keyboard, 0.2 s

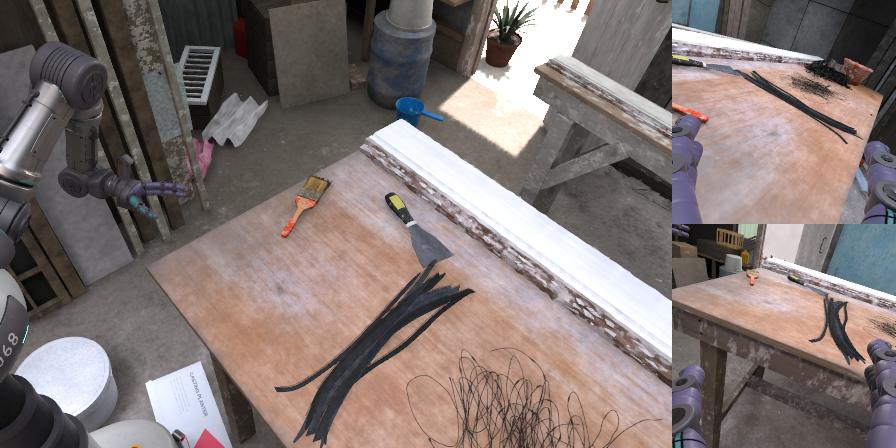R -263 705 193, 53 15 83, 82 -32 -47, 83, tips 0 -50 96, 8 49 97, -8 49 97. L -273 694 653, 96 7 -27, -24 -28 -93, 83, tips 0 50 96, 8 -49 97, -8 -49 97. Camera 1686, 4 75 66, 100 -6 0

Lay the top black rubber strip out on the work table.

R> f19 L> a1 f19 s1
